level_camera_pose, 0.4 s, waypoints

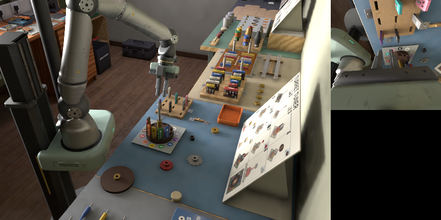R -23 600 995, -15 93 -35, 91 0 -41, 18. Base. Camera 703, 0 57 82, 100 1 0
R494650499485593465591500459018 B500500500

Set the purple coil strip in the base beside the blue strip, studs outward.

R493653503486593466592500462018
